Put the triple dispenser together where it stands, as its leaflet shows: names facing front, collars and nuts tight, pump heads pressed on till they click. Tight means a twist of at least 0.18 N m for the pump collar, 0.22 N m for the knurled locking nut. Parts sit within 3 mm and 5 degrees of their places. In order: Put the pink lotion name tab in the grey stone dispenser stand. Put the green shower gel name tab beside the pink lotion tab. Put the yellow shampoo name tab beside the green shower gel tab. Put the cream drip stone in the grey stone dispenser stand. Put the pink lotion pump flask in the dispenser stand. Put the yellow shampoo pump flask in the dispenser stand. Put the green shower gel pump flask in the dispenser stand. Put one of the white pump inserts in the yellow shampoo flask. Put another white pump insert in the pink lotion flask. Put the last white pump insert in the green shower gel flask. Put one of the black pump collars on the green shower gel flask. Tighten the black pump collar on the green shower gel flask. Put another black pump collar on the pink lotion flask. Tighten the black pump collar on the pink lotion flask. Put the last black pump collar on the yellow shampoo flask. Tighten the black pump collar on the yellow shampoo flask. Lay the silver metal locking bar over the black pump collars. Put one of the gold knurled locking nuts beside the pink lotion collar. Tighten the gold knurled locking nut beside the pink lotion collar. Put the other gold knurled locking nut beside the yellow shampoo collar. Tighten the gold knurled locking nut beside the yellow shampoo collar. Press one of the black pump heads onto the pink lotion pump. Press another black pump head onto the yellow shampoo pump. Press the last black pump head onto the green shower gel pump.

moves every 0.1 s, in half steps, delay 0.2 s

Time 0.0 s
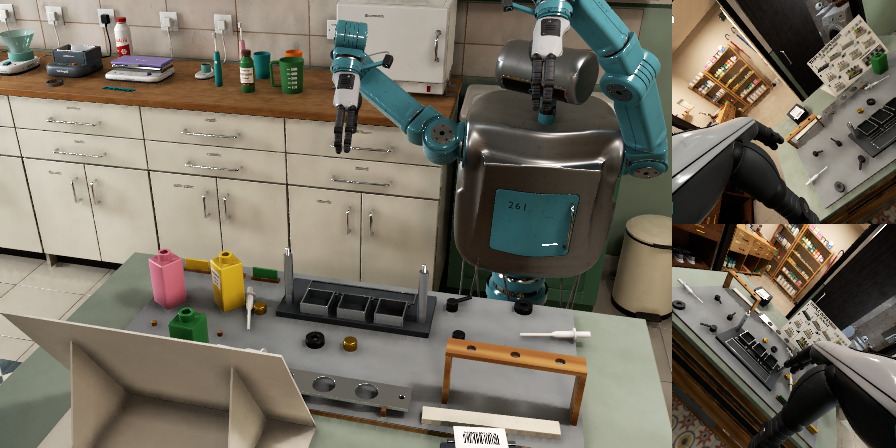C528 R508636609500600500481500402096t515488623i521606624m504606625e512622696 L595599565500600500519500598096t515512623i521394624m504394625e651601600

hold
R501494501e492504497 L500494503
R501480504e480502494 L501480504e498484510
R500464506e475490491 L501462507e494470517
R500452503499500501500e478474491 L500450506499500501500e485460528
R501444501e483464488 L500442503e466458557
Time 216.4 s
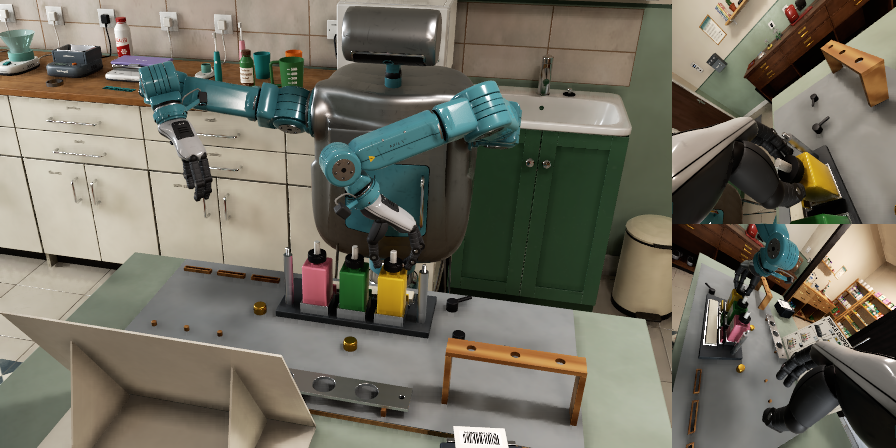C528 R431646565500600500551500414042t515518624i524575625m506575626e401621650 L527671535498600501400498494036t515479624i524428626m507428625e567605557

L500500500500528500500t501486496i499507497m499504497
L500502500500554500500t502472490i498513495m499510495
L500500500500580500500t503466487i498517494m499514494
L500500500500598500500t503469488i498518495e544468503
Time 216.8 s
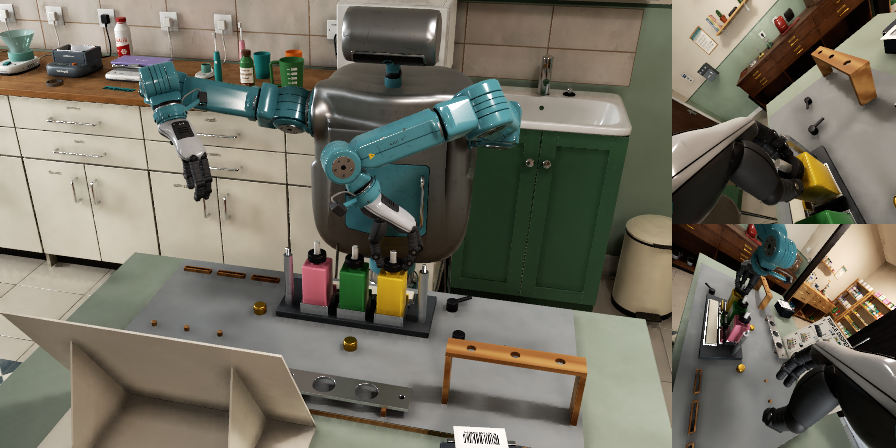C528 R431646565500600500551500414042t515518624i524575625m506575626e401621650 L527671535498600501401498515028t516474624i524431625m506432624e569603557

L500500500500606500500t503468487i497520494m500516494
L500500500500608500500
L502500500500608500500e580482496
L502500501502608500500
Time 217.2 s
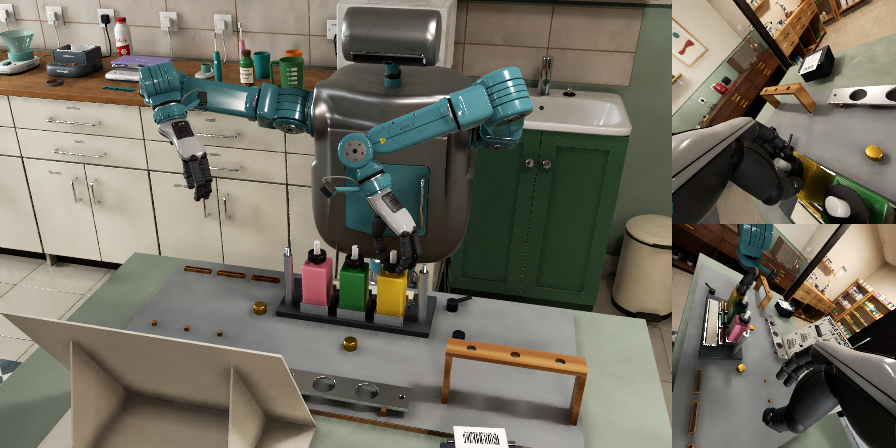C528 R431646565500600500551500414042t515518624i524575625m506575626e401621650 L527672535499600502440498580027t516473624i524431625m506432624e580598557

L500500502502606500500
L500500500500606500500e598514497
L500500500500608502500
L502500501502606501500
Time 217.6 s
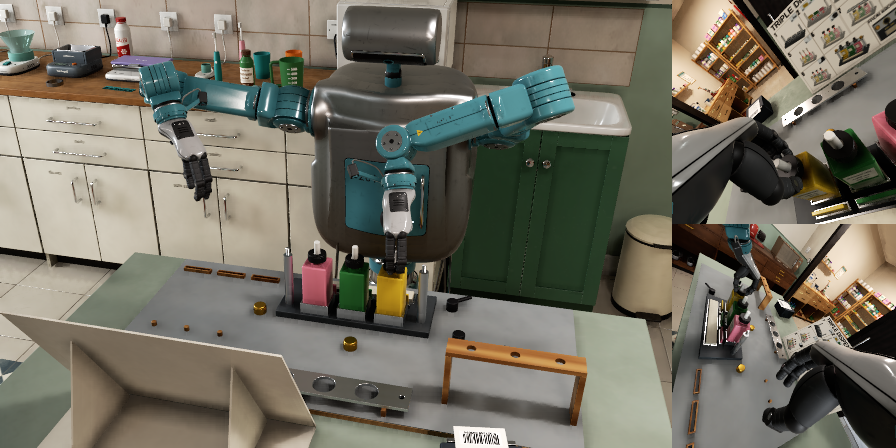C528 R431646565500600500551500414042t515518624i524575625m506575626e401621650 L527672535502600502515498599027t516473624i523431625m506433624e600598556

L502500500502598500500e577534503
L502502500502590500500t501468487m500515494
L500502498502586501500
L500500498502582501500
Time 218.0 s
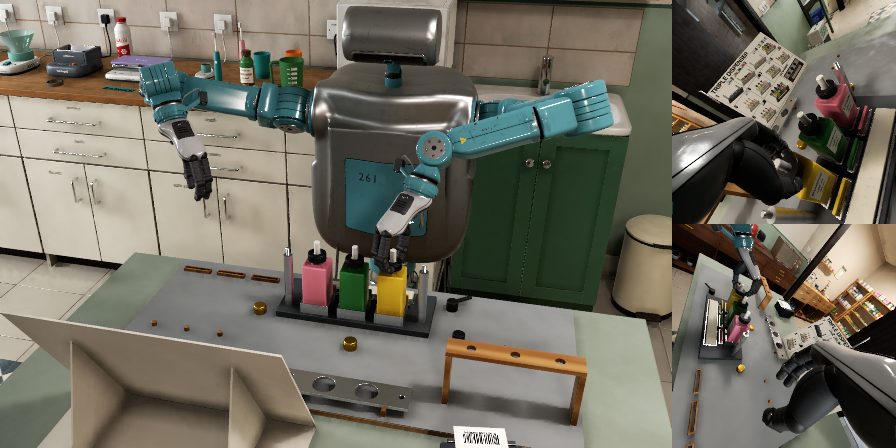C528 R431646565500600500551500414042t515518624i524575625m506575626e401621650 L528672535503600500578497562027t516473624i523431625m506433624e616605556

Re500500500 L501500498500580500500e514568482
L501500498500586500500e499596473
L502502500500594500500
L502502500500602500500
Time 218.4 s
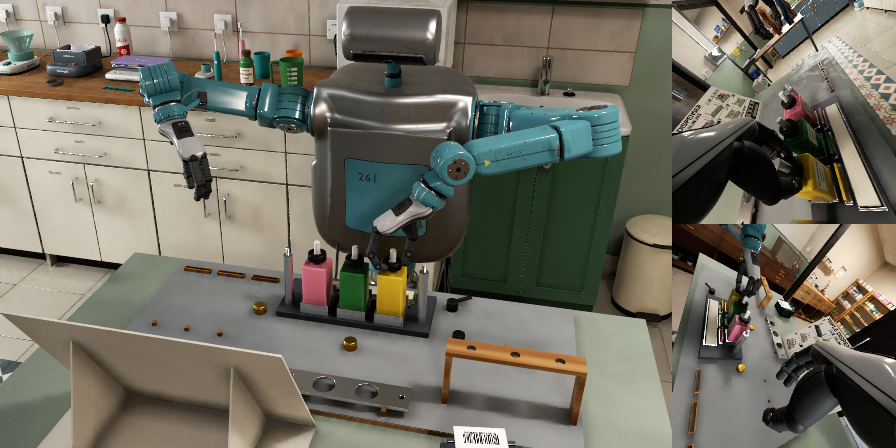C528 R431646565500600500551500414042t515518624i524575625m506575626e401621650 L528671535503600499600497505027t516473624i523431625m506432624e620620553

L500502500500606500500
L498502499500608500500
L500502498500610498500
L500502500498610499500e394494488
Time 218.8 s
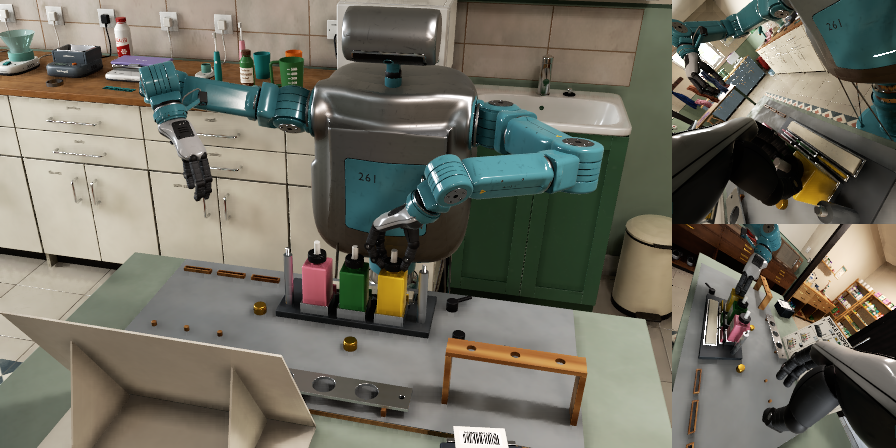C528 R431646565500600500551500414042t515518624i524575625m506575626e401621650 L528672535501600498575498434027t516473624i523431625m506432624e606630548

L498504500498610499500
L500504500498610499500e398484505
L500506500498608499500e404466512
L500506500497598497500e422462518
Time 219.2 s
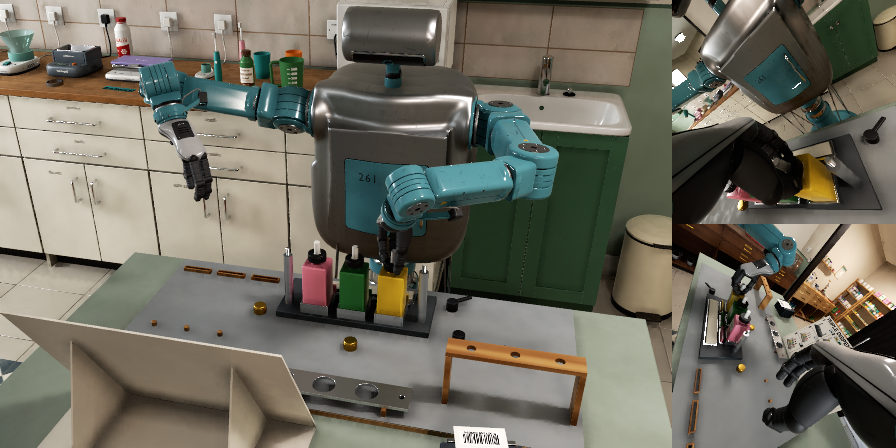C528 R431646565500600500551500414042t515518624i524575625m506575626e401621650 L527672535498600498504499400027t518473624i523431625m506433624e585629547

L502506500497582497500t495467487i499520494m501512496e440462517
L506504499497554497500t490467487m501510496
L505504497497524497500e487484507
Lt484467487
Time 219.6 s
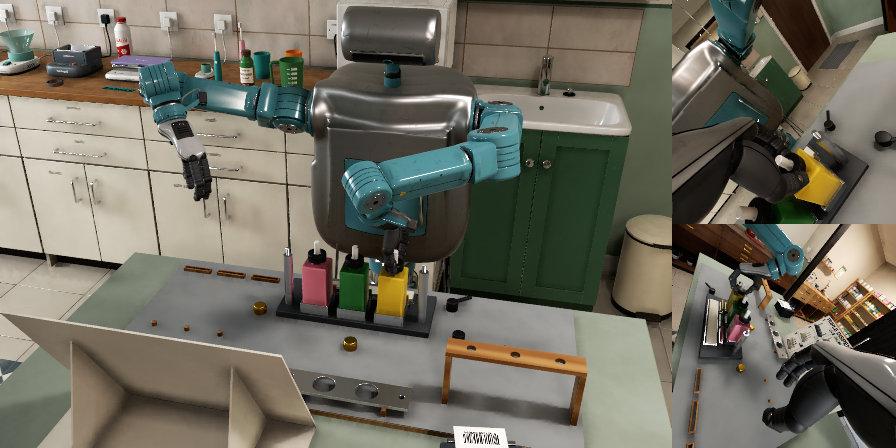C528 R431646565500600500551500414042t515518624i524575625m506575626e401621650 L527672535497600499450498414024t528473623i523431625m505437624e573622550

hold
Lt486468487i499519494m500508497
Lt493484496i500509498m501504499
L505504497498506499500t500501500i499500500m501500500
Li500499500m500499500
Lt498501500i500498500m500498500
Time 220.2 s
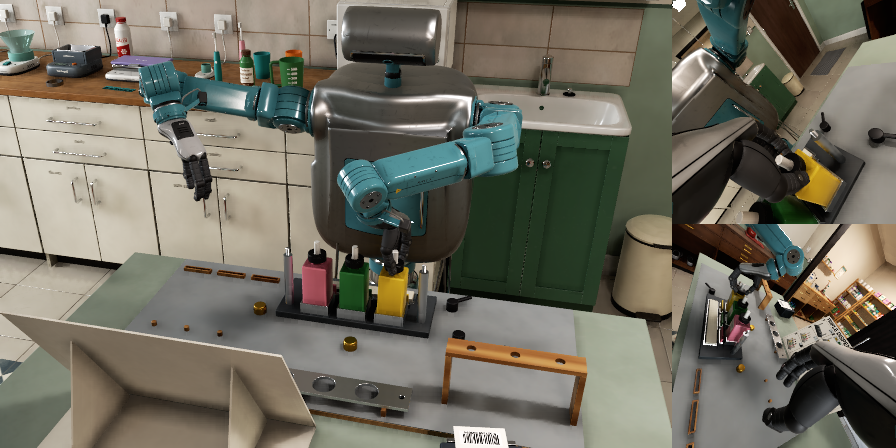C528 R431646565500600500551500414042t515518624i524575625m506575626e401621650 L527672535497600500448498415025t529474624i523431625m505437624e572621550

Lt497502500i500498500m500497500
Lt498503500i500497500m500496500
Lt493508501i500494500m501490501
Lt490506501i501496500m501489501
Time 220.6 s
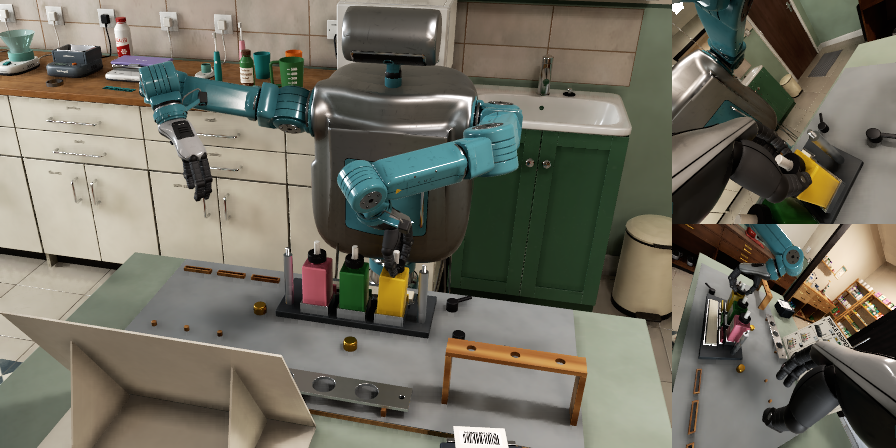C528 R431646565500600500551500414042t515518624i524575625m506575626e401621650 L527672535498600499446498416031t528477624i523428625m505434624e572621550

Lt491503501i501499500m501494501
Lt494500500
Lt496500500
hold
